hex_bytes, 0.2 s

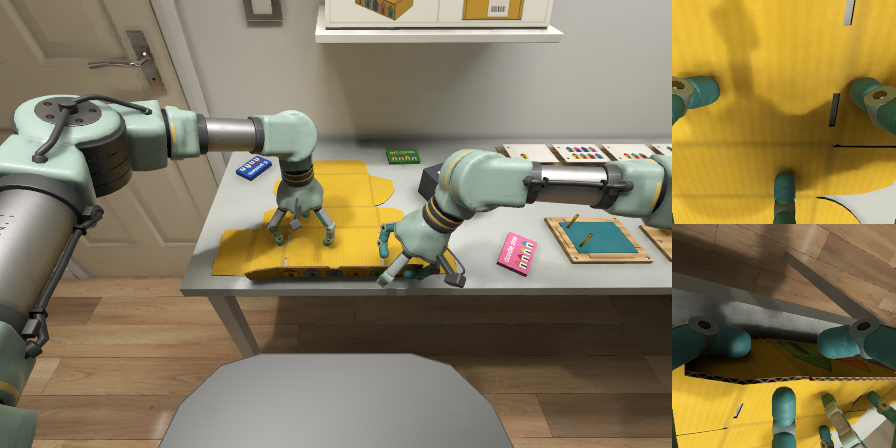R 103 490 336, -38 93 0, -92 -38 12, 49, tips 0 -33 133, 28 16 133, -28 16 133. L -70 512 458, 0 100 1, -86 1 -50, 97, tips 0 58 146, 50 -27 145, -48 -27 145. Base. Head 0 47. Camera 528, 0 73 68, 100 0 0

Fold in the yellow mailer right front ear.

75287382E7FF7FC5E3A7A800800800800800800800800800800800800800800800532800800800800800800800800800800800800800800
